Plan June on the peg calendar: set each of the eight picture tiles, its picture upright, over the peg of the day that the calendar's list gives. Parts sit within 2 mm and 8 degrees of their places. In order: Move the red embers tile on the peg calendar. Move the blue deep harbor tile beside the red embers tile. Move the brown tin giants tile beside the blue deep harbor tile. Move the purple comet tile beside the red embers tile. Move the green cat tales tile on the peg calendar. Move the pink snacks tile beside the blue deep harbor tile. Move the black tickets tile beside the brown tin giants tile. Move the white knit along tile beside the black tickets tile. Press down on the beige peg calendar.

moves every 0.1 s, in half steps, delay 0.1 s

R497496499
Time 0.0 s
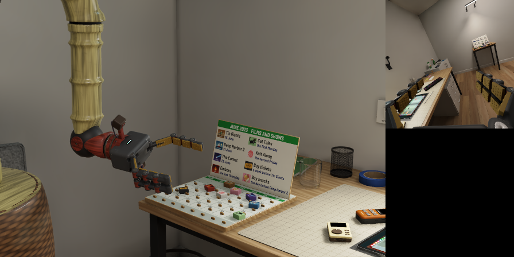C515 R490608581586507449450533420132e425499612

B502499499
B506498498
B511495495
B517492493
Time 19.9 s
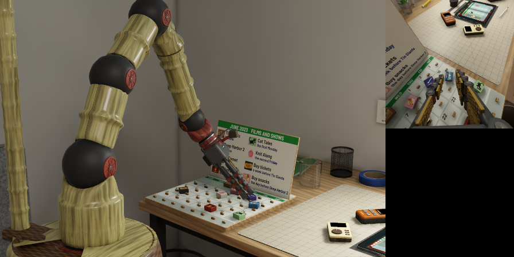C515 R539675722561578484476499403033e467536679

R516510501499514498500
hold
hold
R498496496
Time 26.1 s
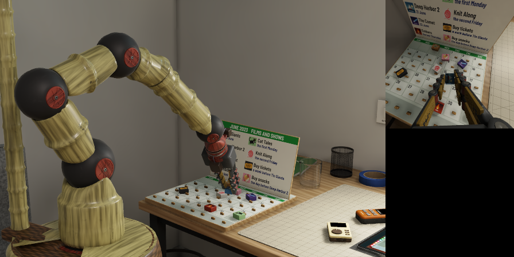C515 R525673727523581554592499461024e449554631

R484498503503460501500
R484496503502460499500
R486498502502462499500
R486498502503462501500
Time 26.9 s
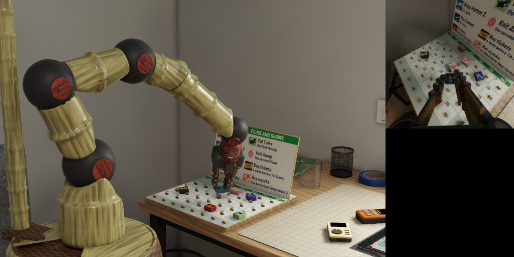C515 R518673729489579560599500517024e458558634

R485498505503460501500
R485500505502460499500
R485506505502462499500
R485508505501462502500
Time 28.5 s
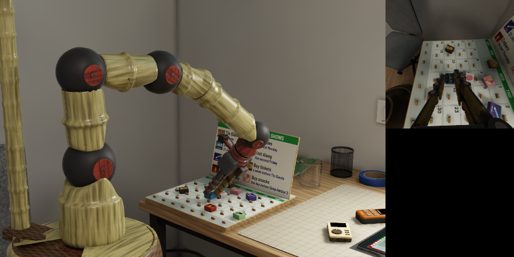C515 R511679731456578545572500570024e473567646

R497514499
R499512498
R499510498
hold
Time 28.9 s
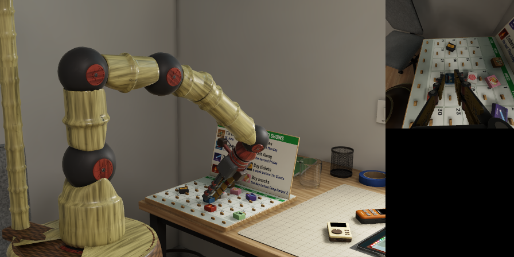C515 R511682731455578544571501570024e474568647

Re516478515
Re516478515
Re512484512
hold
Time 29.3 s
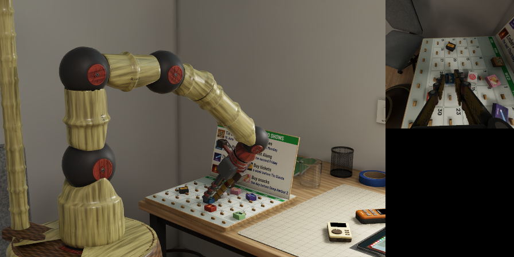C515 R511683731455578544571501570024e475567648

hold
R499502498500500500510
R499502498500500500508
hold
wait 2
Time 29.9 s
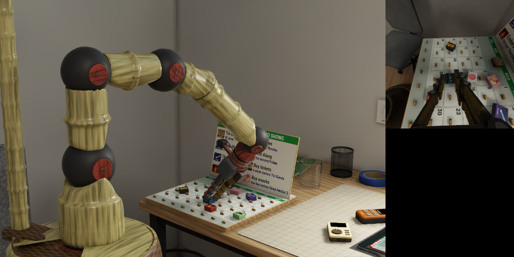C515 R511683731455578544571501570024e476566648

hold
hold
hold
hold
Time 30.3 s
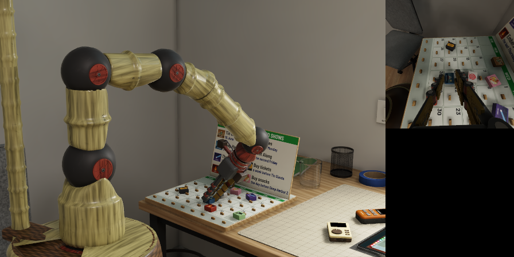C515 R511683731455578544571501570032e476566648

hold
R497478499
R498460501
R506452513
R512462525
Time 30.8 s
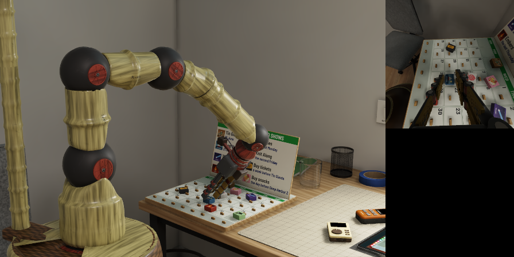C515 R511680731455578544571501570033e475564648

R521474545
R529482559503500501500
R535488572
R538492577503500501500
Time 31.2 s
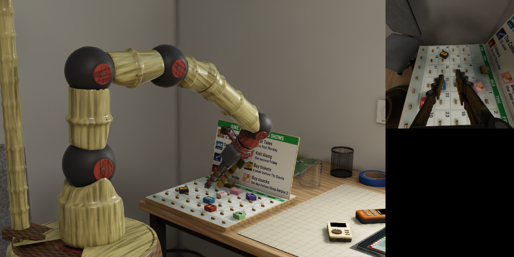C515 R515674740455578544571501570033e478564652

R540496581503500501500
R539502579
R536506574504502500500
R529510564504502500500
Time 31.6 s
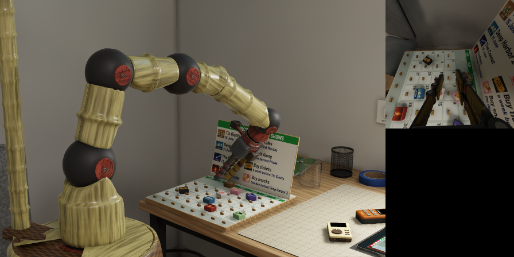C515 R523674756454577544570502571033e486572663

R522514547
R517516532
R509510516
hold
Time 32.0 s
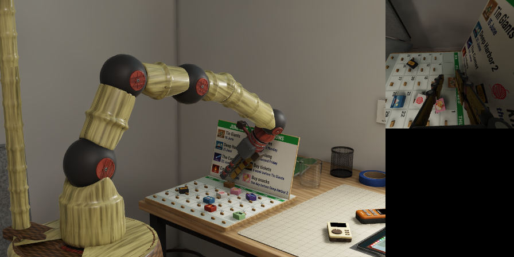C515 R529678768454576545571501571033e491580671

hold
hold
R499496498501500502500
hold
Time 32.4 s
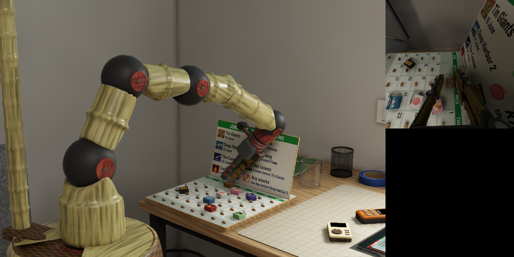C515 R529678768454576546571500570033e491580671

R499502498
R499508498500498500500
R499516498
R499518498
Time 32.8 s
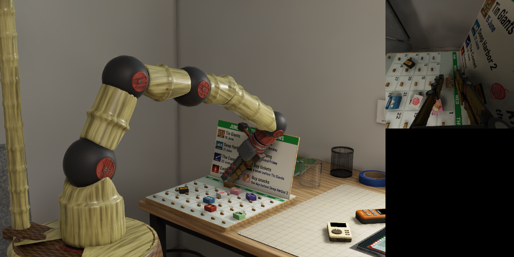C515 R529679768453576546571501571033e492581671

R499516498502500499483
hold
R498500496
hold
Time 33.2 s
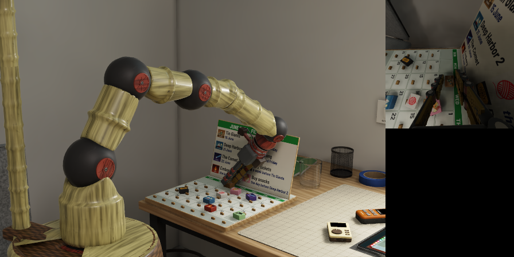C515 R529683768453575546570501571033e493583672

R497498499
Re505520506
hold
hold
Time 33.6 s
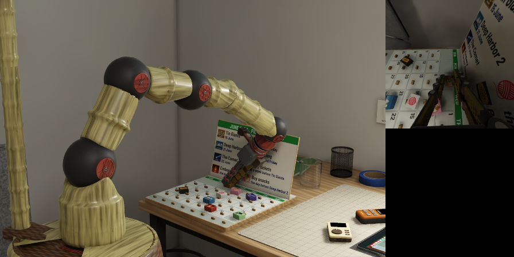C515 R529683768453575546570500571025e493584672

hold
hold
hold
R497496497
hold
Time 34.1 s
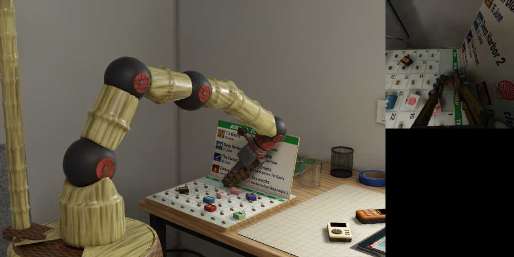C515 R529683768453575546570500571024e493584672

R497496497
hold
hold
R499478498
R498460496500502500500
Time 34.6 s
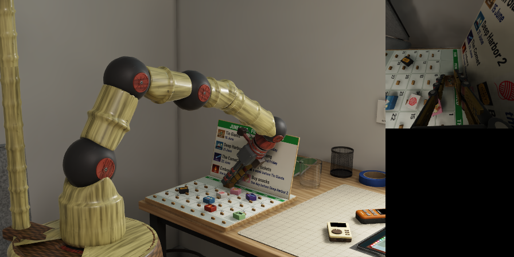C515 R529683768453575546570501571024e492584671

R499452494500508500500
R497462488500516500500
R498474486500528500500
R499482483500536500500e466468469
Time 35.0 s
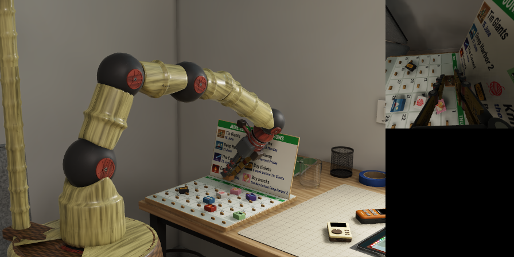C515 R529675767457575550576500565024e490577669

R496488482498540501500e463470467
R496490482497540499500e462474469
R498492481499538498500
R497496479500538500500
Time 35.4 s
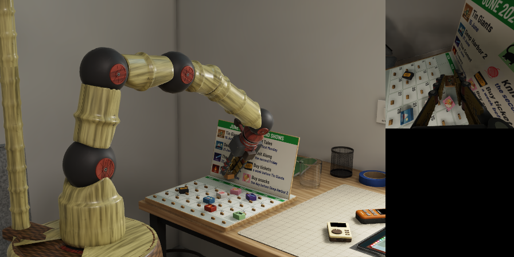C515 R528673764473576559591500541024e481569661

R495496480500540500500
R496496482497540499500
R496496482497538499500
R496496482498538501500
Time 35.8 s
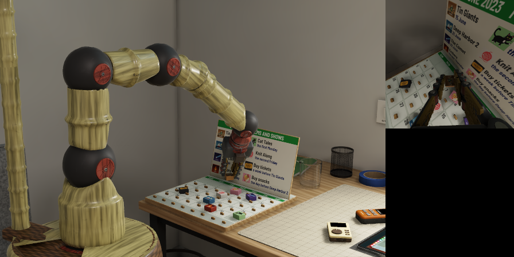C515 R528673760491576564599500514024e473563654

R496496482500540500500
R496496482500540500500
R496496482497540499500
R498498481497540499500
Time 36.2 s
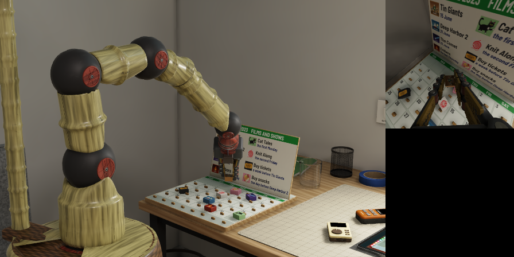C515 R527673756509576564599500486024e465558650

R497498484500538500500
R497498484500538500500
R499496483500540500500
R496496482498540501500
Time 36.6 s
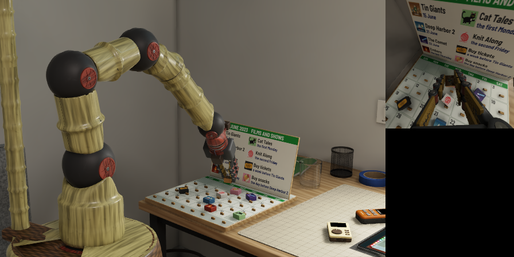C515 R527673753526577559591500459024e460553649

R496498482498540501500
R497498484500540500500
R499500483500540500500
R499498483499540498500
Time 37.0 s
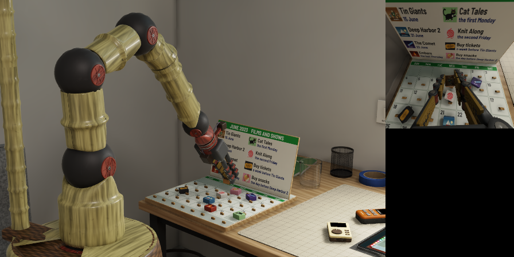C515 R526673750542577549576500435024e458544655

R499498483497540499500
R496500482498540501500
R496500482500538500500
R498498481500538500500
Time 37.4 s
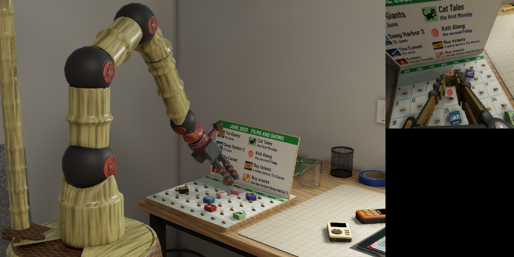C515 R526673747554577534554500416024e457538663

R499496483500540500500
R498498486500540500500
R500500485499540498500
R500498485499540498500
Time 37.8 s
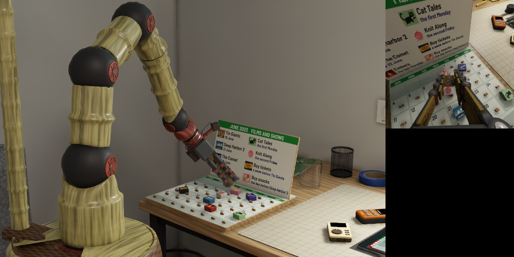C515 R525673744562577518529500404024e456538669

R499496483499540498500
R499496483500540500500
R500498485500540500500
R500498485500540500500
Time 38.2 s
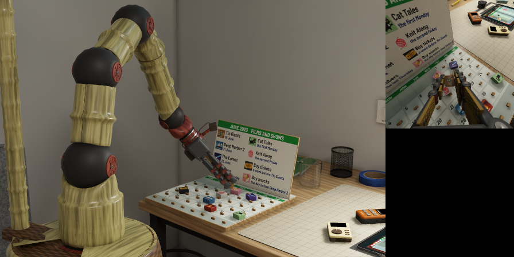C515 R525673741565576500500499400024e455540676

R500498485499540498500
R500496485499538498500
R501496482500538500500
R501496482500540500500
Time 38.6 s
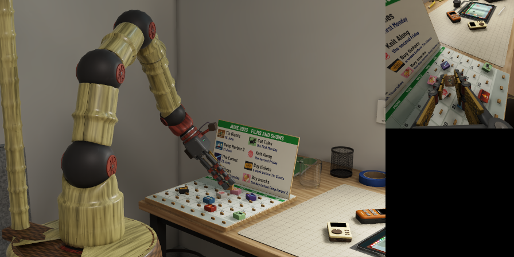C515 R525673738563575481473499404024e456544682

R501500484500540500500
R501506484499540498500
R501510484499540498500
R501514484500538500500
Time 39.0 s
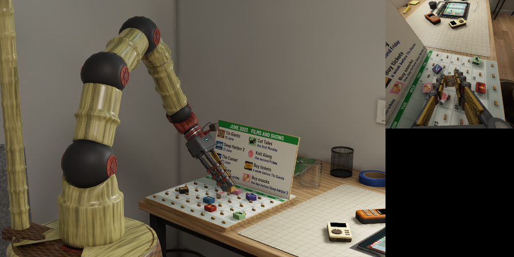C515 R525674735555575464446499416024e458549687

R502518486500532500500
R502520486500526500500
R500512491500514500500
hold
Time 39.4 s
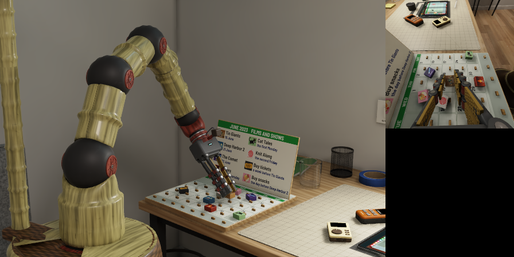C515 R525678733546575453429499429024e463555692

R499496498500500500500
hold
R501498497
R503502497
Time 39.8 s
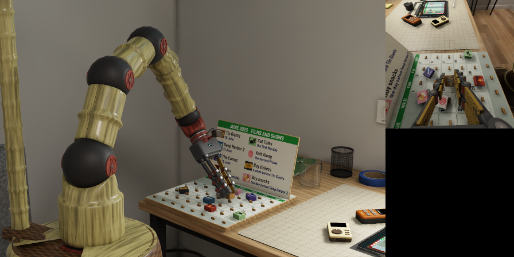C515 R525678733546575452429499430024e463556693

R505506496502502499500
R505512496
R501512497
R499512498
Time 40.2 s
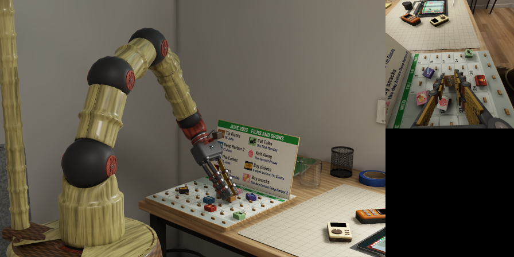C515 R526681732546575452428499431024e464557693

R499510498
R501506497
hold
hold
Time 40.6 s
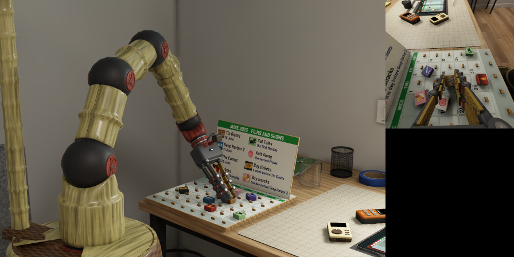C515 R526682733546575452428500431024e464559694

R501500497500500500510
R501500497500500500508
hold
hold
hold
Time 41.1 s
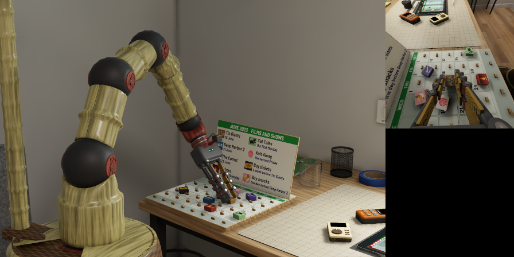C515 R526683733546575452428500431031e464559694

hold
hold
hold
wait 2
R500478496
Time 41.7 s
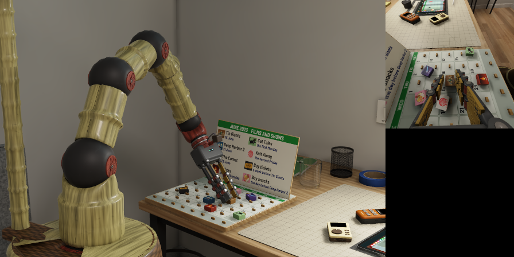C515 R526683733546575452428500431032e464559694

R500460496
R509452500502506499500
R519460502501514502500
R534474506501522502500
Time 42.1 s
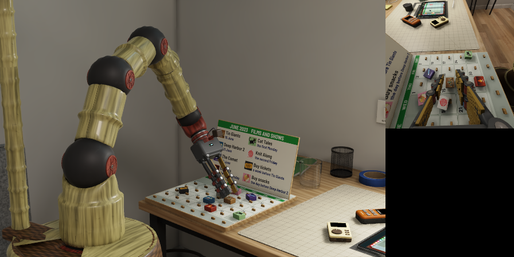C515 R526677732546575452427500431033e464556692

R541484508501528502500
R544492509501532502500
R544498509503532501500
R543506507502530499500
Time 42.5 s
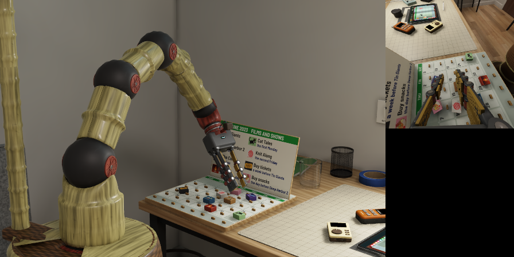C515 R534673735535576445416499446033e471561695

R543510507502528499500
R536514506502524499500
R528516504502520499500
R515512500502512499500
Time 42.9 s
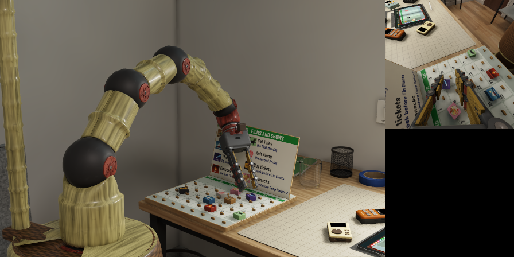C515 R543676737522577440406500465033e480572698

hold
R498496496
R499494498
R501498497500498500500
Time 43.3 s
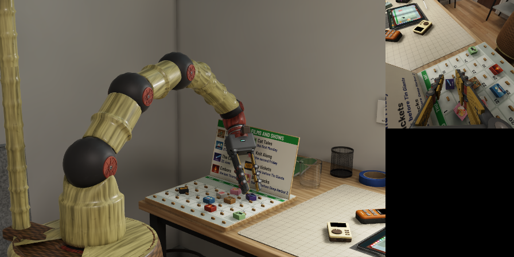C515 R544678737519577439405500470033e482575699

R503506497500496500500
R501512497500494500500
R501516497
R501518497501498502483
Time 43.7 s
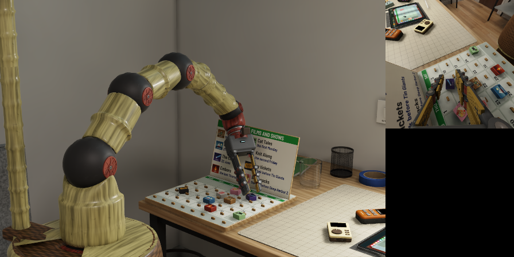C515 R545679737521577439405500468033e482575699

R500512496
R500504496500500500500
R499498498
hold
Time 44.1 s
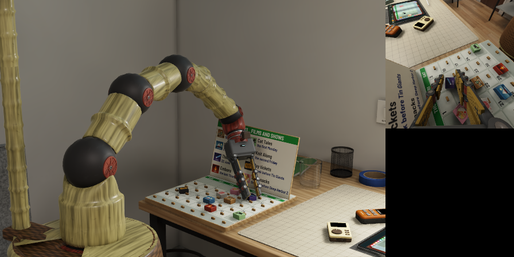C515 R545682737521577439406499467032e482577700

hold
hold
hold
hold
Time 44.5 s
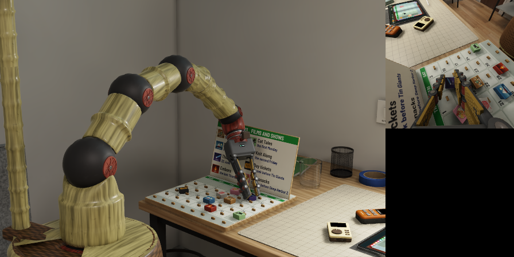C515 R545682737521577439406500467025e482577700

hold
hold
R502496495
hold
hold
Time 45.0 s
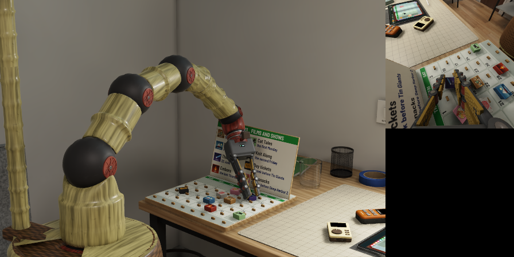C515 R545682737521577439406500467024e482577700

hold
R499478498
R498460496
R488452492500494500500
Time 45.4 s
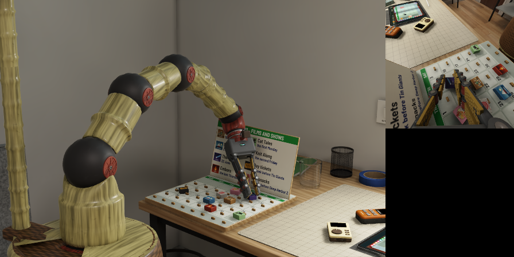C515 R545680737521577439406500467024e482577700

R475464483500488500500
R456474476500480500500
R444484469500474500500
R432490463500468500500
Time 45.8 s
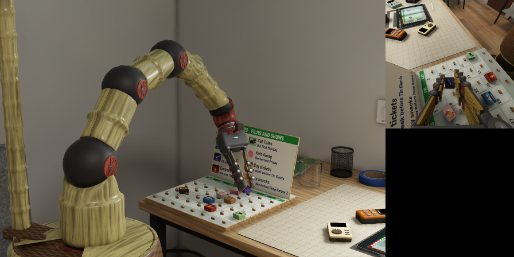C515 R538674734528577442410500457024e477566696

R428498458500466500500
R431504461500468500500
R440512466499472503500
R455518474499480503500
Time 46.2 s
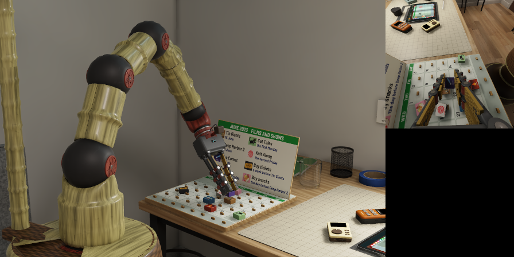C515 R524674726541576450423501437024e465552689

R469520481499486503500
R484512490
R495502494500498500500
hold
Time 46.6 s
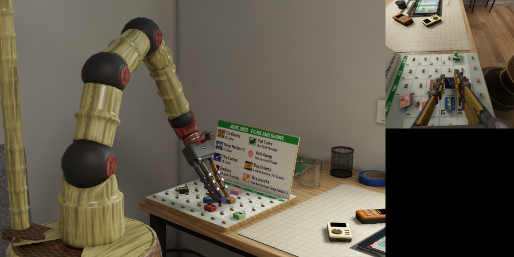C515 R518678723544577454429499430024e460550687

hold
R502500499
R503506501
R502512499
R501514497
